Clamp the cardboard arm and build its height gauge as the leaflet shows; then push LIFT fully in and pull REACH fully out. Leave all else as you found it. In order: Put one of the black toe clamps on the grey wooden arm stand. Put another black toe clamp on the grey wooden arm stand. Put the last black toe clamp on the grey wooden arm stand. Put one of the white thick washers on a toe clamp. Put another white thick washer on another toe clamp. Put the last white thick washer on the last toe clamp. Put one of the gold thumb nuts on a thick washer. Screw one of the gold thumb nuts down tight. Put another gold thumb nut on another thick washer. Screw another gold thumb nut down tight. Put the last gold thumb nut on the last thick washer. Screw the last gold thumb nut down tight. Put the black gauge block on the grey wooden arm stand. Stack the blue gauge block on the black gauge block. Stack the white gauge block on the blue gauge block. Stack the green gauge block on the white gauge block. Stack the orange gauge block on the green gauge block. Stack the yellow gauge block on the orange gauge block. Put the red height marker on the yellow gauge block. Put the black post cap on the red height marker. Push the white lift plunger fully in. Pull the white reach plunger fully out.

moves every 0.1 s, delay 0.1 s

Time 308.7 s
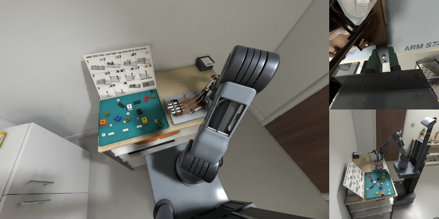C556 R573660360500600500596500529023e550546309

R500505500
R500506500
R500506500
R500506500
hold
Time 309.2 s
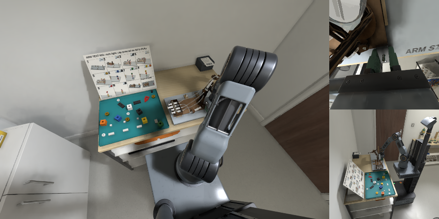C556 R573663360500600500596500529023e551547311

R500500500
hold
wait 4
R499500500500500500515
R499500500500499501509
hold
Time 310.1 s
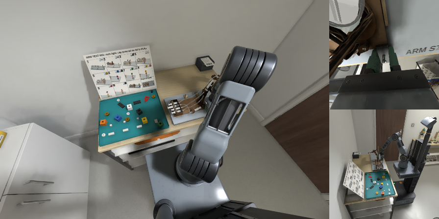C556 R572663360500600500596500529023e551548311

R500500501500500500500
hold
R500500500
hold
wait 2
R501487499
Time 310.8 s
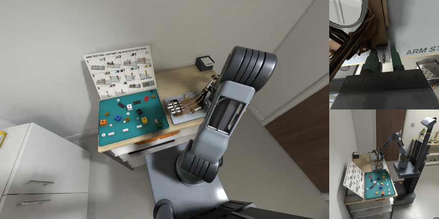C556 R573663360500600500596500529032e551548311

R500473495
R495464484
R487464473
R470469471
R453476475499498500500
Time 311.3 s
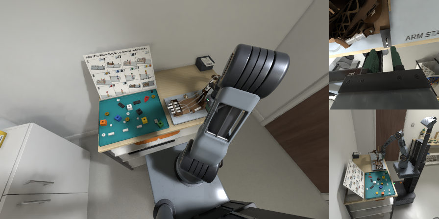C556 R570650353500600501596500529032e546540299

R441485484499492500500
R437491493499487500500
R434496501500485501500
R433498505500484501500
R433501508500485501500
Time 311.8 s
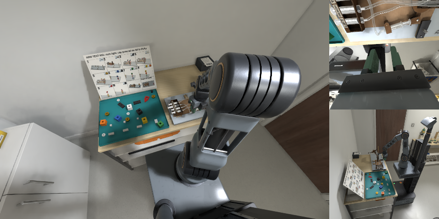C556 R541642346501600500590499544032e534535284

R433502511499486501500
R432504514499487501500
R433504516500488501500
R434505516500488501500
R434506517500488501500
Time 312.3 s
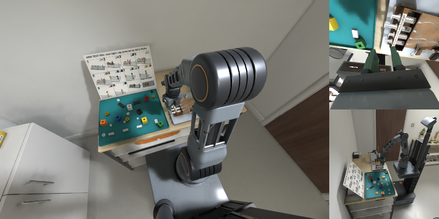C556 R507643351501600500577500564032e527537291

R435507518500489501500
R435508519500490501500
R435509519500492501500
R435510520501494501500
R436511520
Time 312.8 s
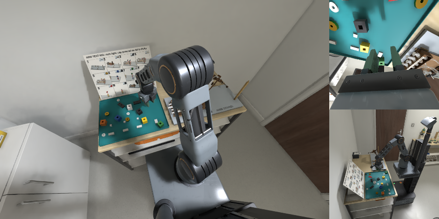C556 R470647360501600500563500578032e507548307

R436511520
R436513520500499501500
R436515519
R440517517
R446518513
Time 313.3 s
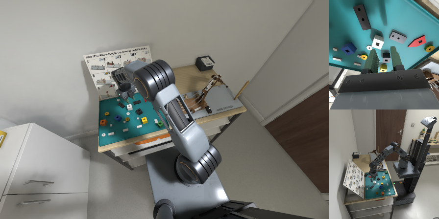C556 R440652369500600500561500580032e492562315

R459518507
R474516502
R488510500
hold
hold
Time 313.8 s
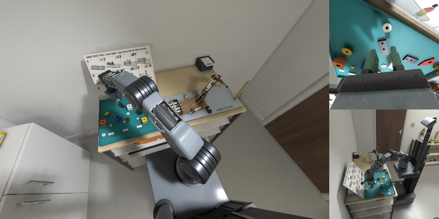C556 R421659372500600500561500580032e481579319

hold
R499512500500501500500
R499522499
R499525499
R499519499
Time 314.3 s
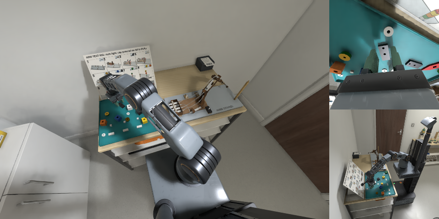C556 R421666371500600500561500579032e479583320

R500511500
hold
hold
R500501500500500500467
hold
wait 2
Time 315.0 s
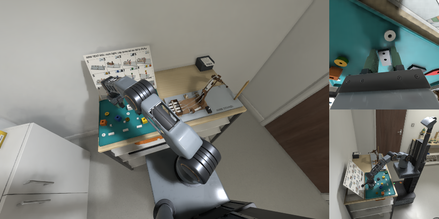C556 R421669371500600500561500579028e479584321

hold
hold
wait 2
R501491500
R501481501
R504476506500501500500
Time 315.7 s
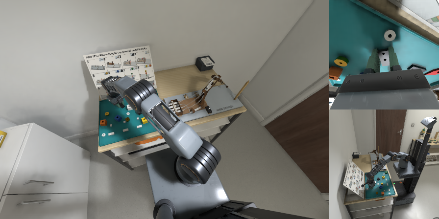C556 R421668371500600500561500579024e479584320

R509477513500503500500
R522476518500508500500
R536474520500513500500
R548476518500516500500
R556480515500515499500
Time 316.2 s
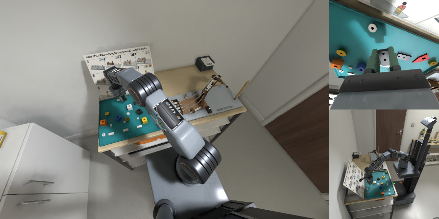C556 R432654379499600500572500570024e488573322

R560485510500514499500
R561489506500512500500
R562493504500511500500
R562494502500510499500
R562496501500509499500
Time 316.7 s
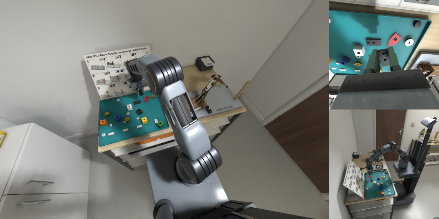C556 R464648384499600500586500551024e505558320

R562496501500509500500
R563497501499509500500
R563498500499509499500
R562498500500507499500
R562497501500506500500
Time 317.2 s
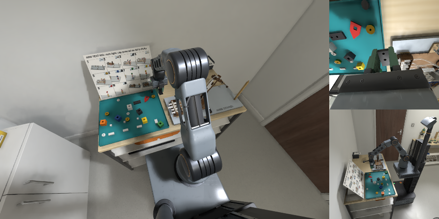C556 R493646385499600500593501538024e517551318

R563496502500505500500
R561494503500504499500
R557493505
R551492507
R538492508
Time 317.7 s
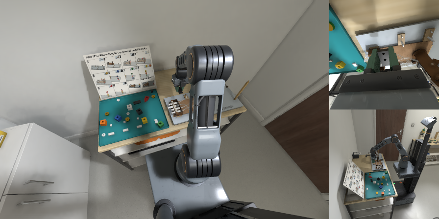C556 R526644387499600500595500530024e531548316

R526493506
R512496504
hold
R500500500
hold
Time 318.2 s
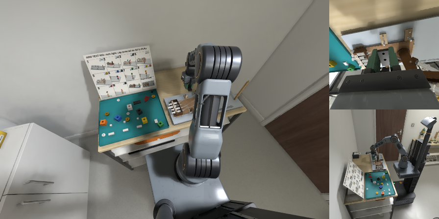C556 R537641390500600500595500530024e535549317

R500501500
R499509499
R499518499
R499524499
R499524499500501500500
R499520499
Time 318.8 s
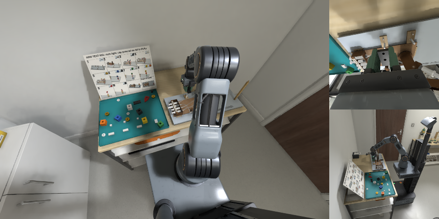C556 R537649390500600500595500530024e535552320

R500515500
R500509500
hold
hold
hold
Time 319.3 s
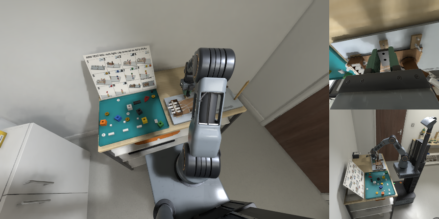C556 R537654389500600500596500529024e535553322

hold
R500501500
R500503500
R500505500
R500505500
R500506500
R500506500
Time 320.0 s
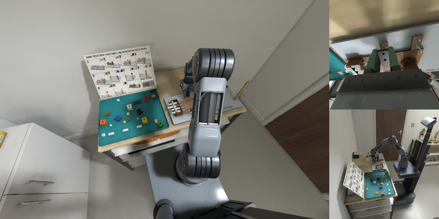C556 R537656389500600500596500529024e535554323

R500506500
R500505500
R500506500
R500506500
R500506500
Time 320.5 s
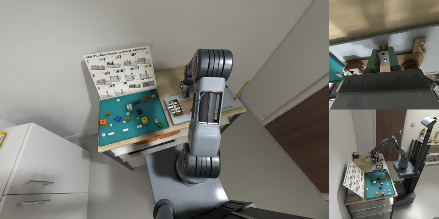C556 R537659389500600500596500529024e535555325

R500506500
R500506500
R500505500500500501500
R500505500
R500504500
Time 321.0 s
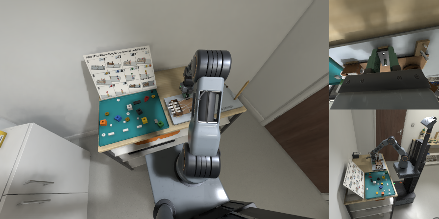C556 R537662389500600500596500529024e535557326

hold
hold
R500501500500500500515
R500501500500500500508
hold
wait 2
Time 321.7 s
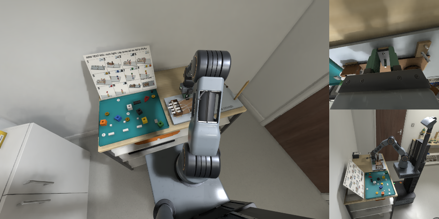C556 R537663390499600500596501529030e535557326

hold
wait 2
R500486500
R497472500500501500500
R486462499502507500500
R473463498505514501500
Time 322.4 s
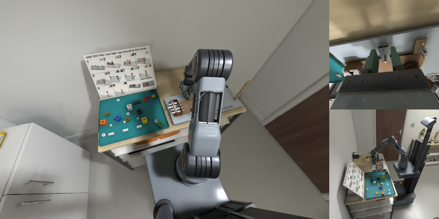C556 R536658389499600500596501529032e535555324

R458471497508523501500
R447483496510530500500
R440495495511532499500
R439503494511531499500
R439508493510531498500
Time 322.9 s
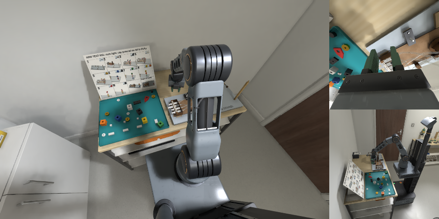C556 R514645387503599515599499487032e526546313

R439510492509531497500
R440512492509531495500
R441513491509532494500
R443513492509534493500
R445512492508534492500
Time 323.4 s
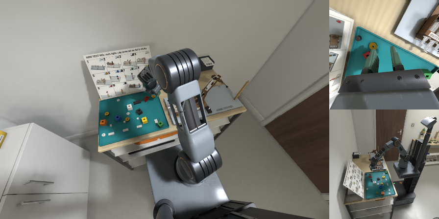C556 R482651382522594525577499436032e507552313

R446512492506532491500
R450511492505527492500
R461508495503517495500
R473505497501508498500
R487503499
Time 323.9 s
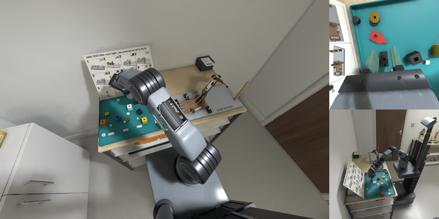C556 R456656378547587518536500407032e486571318

R496502500
hold
hold
R501511502
R501521503
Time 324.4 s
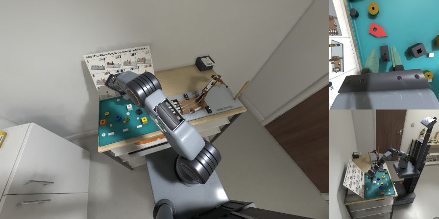C556 R452657377547587516533500406032e483574319

R501525502
R500519501
R500511500
hold
hold
